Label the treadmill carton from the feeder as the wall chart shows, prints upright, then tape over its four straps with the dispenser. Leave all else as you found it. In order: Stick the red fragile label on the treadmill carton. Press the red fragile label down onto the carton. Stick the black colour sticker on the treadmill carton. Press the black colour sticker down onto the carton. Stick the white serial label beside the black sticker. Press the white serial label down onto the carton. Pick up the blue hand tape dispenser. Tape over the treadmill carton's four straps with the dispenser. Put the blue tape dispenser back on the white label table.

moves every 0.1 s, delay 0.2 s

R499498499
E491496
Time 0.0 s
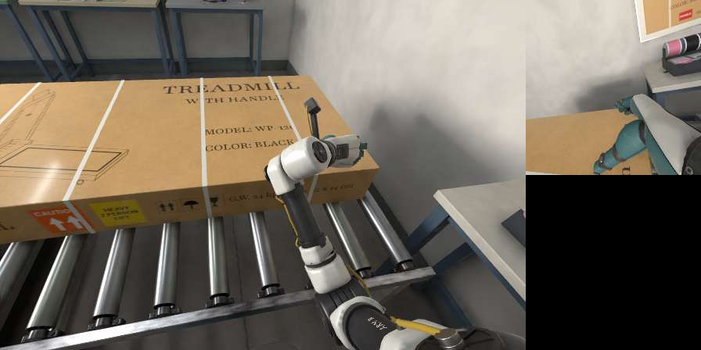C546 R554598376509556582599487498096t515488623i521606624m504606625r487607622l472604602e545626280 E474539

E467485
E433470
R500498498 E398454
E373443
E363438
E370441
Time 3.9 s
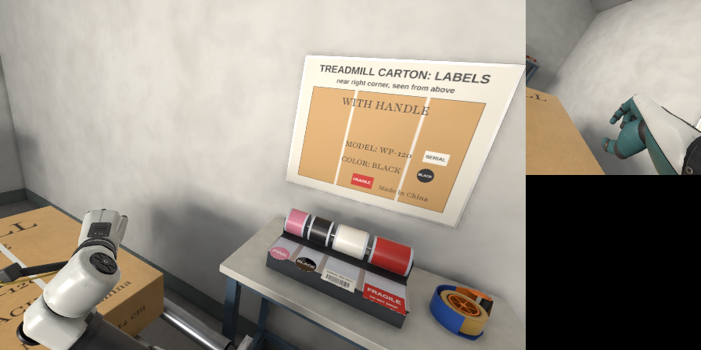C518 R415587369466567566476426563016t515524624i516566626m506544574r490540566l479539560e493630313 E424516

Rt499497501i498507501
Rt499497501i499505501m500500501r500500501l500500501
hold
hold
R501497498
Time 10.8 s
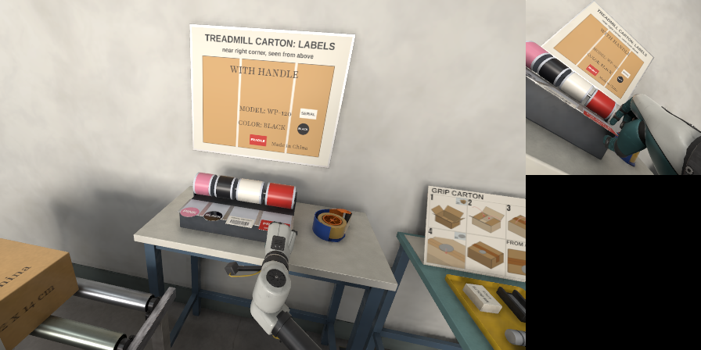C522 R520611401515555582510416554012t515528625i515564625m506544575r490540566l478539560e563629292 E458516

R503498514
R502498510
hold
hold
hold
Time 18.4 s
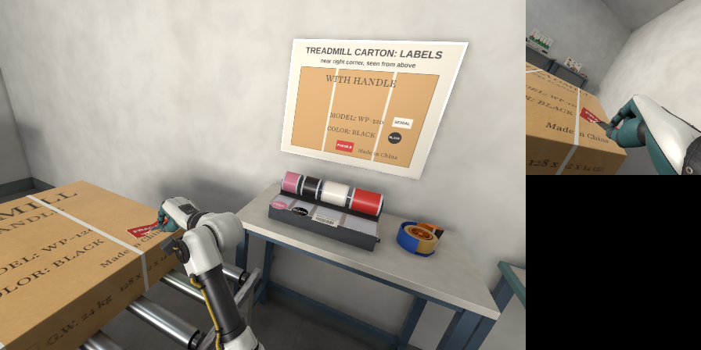C522 R442595381445575537448434554000t515542624i516553625m506545564r490543558l478541553e517627301 E458516

B495526545
B497517530
hold
hold
hold
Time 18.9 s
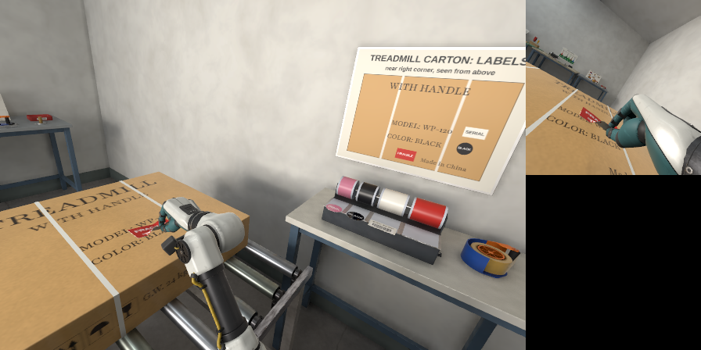C522 R442595382445575537447434554000t515542624i516553625m506545564r490543558l478541553e515627301 E458516

hold
hold
hold
R499505500495499494500
R499512502490498488500
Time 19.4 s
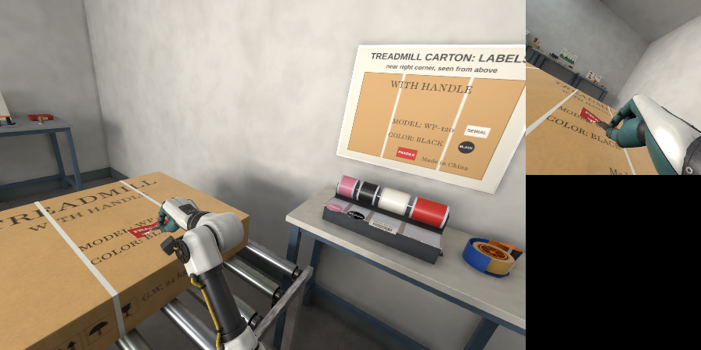C522 R441595381445575537448434554000t515542624i516553625m506545564r490543558l478541553e513627299 E458516

R498516503487498484500
R496517502486498484500
R496518502487498484500
R496519502487498485500t503508497i501494498
R496520503489499486500
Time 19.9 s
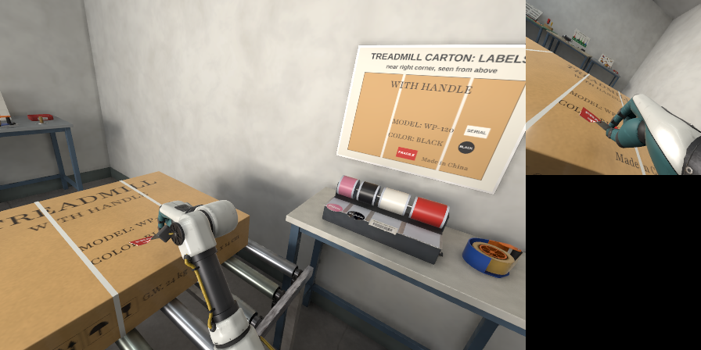C522 R441603382460589521435456562000t515542624i516553625m506545564r490543558l478541553e508622303 E458516

R495520503489499486500
R494519503490499486500
R494517503491499486500
R494514502491500486500
R495511502490500485500
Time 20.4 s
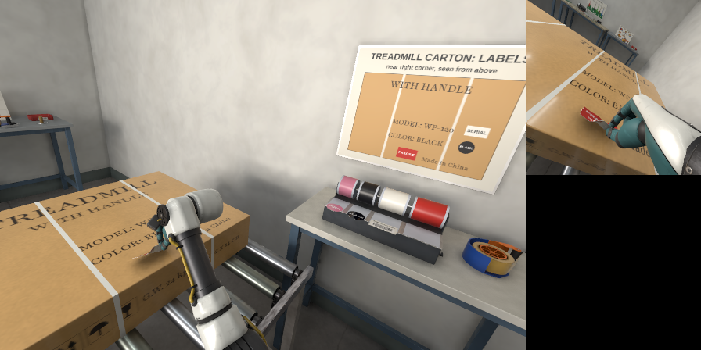C522 R440613383481598503427484566000t515542624i516553625m506545564r490543558l478541553e500613307 E458516

R495508501490500486500
R497506501492500488500t502506498i501495498
R498504499496500493500t500502500i500498500
R500503496t500498500i500501500
R501503495500500499500t500495500i500502499
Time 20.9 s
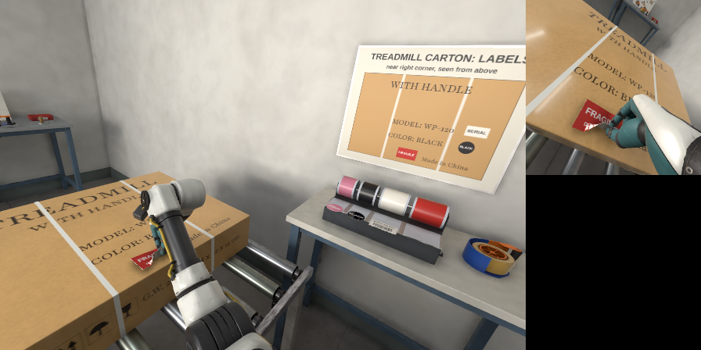C522 R438618384502599488426510567000t515543624i516554625m506545564r490543558l478541553e491600311 E458516

R502502495t500498500i500499499
R503502495t501497501i500501500
R503501494t501489501i499509500m500500502r500499502l500500501
Rt502485501i499513500r500498503l500500503
R502501496t502484500i499514499m500498505r500499503
